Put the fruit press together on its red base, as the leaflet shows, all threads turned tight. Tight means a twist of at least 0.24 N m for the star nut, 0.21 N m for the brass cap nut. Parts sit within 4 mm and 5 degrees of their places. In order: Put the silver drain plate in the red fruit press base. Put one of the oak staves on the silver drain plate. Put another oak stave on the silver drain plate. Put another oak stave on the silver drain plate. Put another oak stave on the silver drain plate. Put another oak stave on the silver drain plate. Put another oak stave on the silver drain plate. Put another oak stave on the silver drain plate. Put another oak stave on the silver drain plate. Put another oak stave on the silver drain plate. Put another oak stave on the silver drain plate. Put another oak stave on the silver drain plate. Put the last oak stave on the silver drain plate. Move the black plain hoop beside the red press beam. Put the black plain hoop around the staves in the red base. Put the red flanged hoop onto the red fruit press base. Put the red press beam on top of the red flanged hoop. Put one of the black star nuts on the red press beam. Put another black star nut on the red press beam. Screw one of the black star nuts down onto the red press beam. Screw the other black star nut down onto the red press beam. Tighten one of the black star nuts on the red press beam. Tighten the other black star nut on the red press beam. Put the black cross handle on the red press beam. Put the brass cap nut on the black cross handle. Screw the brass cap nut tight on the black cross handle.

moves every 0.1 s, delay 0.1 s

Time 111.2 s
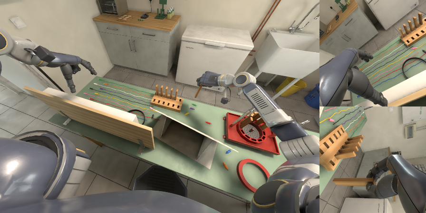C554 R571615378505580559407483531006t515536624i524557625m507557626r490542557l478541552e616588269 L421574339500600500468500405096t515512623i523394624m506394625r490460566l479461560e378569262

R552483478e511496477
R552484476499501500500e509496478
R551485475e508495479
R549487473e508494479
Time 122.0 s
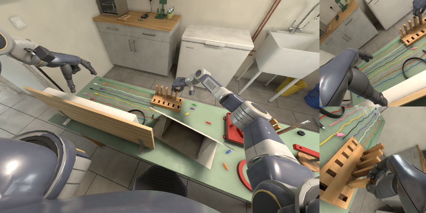C554 R534644392503596526405494532007t515536624i523558625m506557625r490540563l479539556e583585301 L422575339500600500468500405096t515512623i523394624m506394625r490460566l479461560e378569261

R501476498r500500497l500500498
R504462492e517482500
R507453482500498500500r500501497l500500498e527479494
R513457469499497500500e534485485
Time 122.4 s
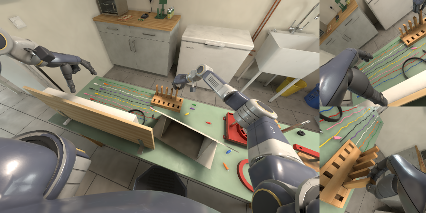C554 R534635391503596526405494532007t515536624i523558625m507557626r490540559l479540554e588581301 L422575338500600500468500405096t515512623i523394624m506394625r490460566l479461560e378569261

R517469456499495500500e540493474
R520480448500494500500r500501499l500501499e541499467
R522485445500494500500e538503463
R522488444499494501500e534503461
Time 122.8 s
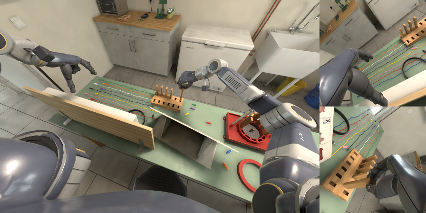C554 R541620374502596527404495526007t515536624i523558625m507557626r490541557l479540552e605577290 L422574339500600500468500405096t515512623i523394624m506394625r490460566l479461560e378569261

R521489444499494501500r499501499l500501499e530504459
R523488445499494500500e526503458
R527489446499493500500e522503457
R532490450499493500500e519504454
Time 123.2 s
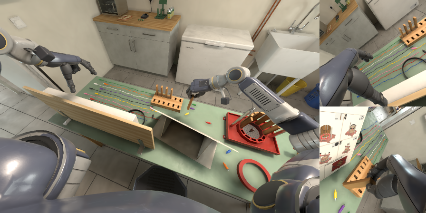C554 R550615350499596527402495517007t515536624i523558625m507557626r490542556l478541551e619578272 L421574339500600500468500405096t515512623i523394624m506394625r490460566l479461560e378569262

R538491454499493500500e515504454
R543491460499493501500e511503456
R548493465499493501500e507502460
R553495472499492500500e504501468
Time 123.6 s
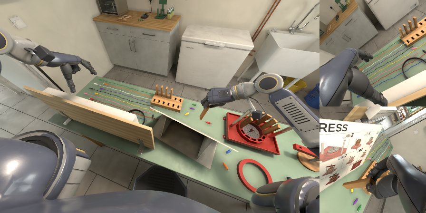C554 R566611331497596526400494507007t515536624i523558625m507557626r490542556l478542551e626580251 L421574339500600500468500405096t515512623i523394624m506394625r490460566l479461560e378569262

R556497479500493500500e503497476
R558498486500493500500
R560499491499493500500
R560499494499494500500e503489502
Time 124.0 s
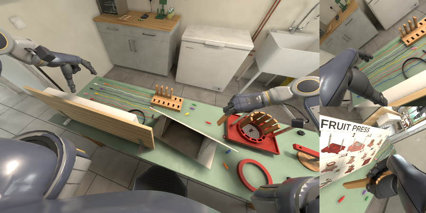C554 R590609321494596526400494497007t515536624i523558625m507557626r490542556l478542551e627579240 L421574339500600500468500405096t515512623i523394624m506394625r490460566l479461560e378569262

R560499495500494500500e503487506
R560502495500494499500e503486513
R559505496500494499500e502486518
R552516496500494500500e500491521
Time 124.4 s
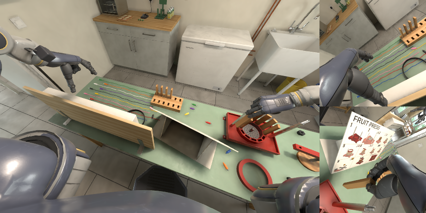C554 R616610319491596525401494488007t515536624i523558625m507557626r490542556l478542551e628575241 L421574339500600500468500405096t515512623i523394624m506394625r490460566l479461560e378569262

R540533497500495500500
R525540498
R511536498500499499500
R502524499
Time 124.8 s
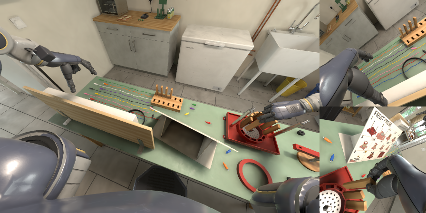C554 R633621318489596524402493482007t515536624i523558625m507557626r490542556l478542551e627575249 L421574339500600500468500405096t515512623i523394624m506394625r490460566l479461560e377569262

R499510499
R499501499
hold
hold
